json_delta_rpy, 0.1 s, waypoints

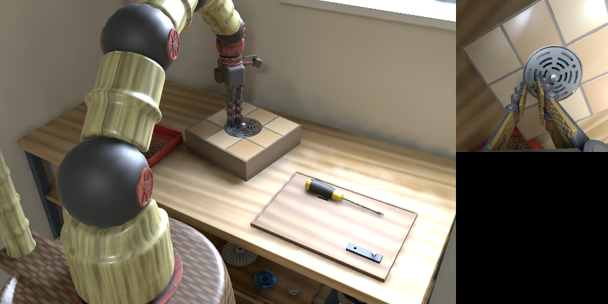R 745 285 91, 0 0 -100, -56 -83 -1, 17. Base. Camera -290 -450 849, 66 48 -57, 57 -82 -3

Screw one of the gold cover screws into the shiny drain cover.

{"arm": {"position": {"x": -0.8, "y": 0.3, "z": -0.7}, "rotation": {"roll": -0.2, "pitch": 0.2, "yaw": -37.8}, "grip": 0.06}, "base": {"forward": 0.9, "left": 0.5, "turn_left": 0.0}}
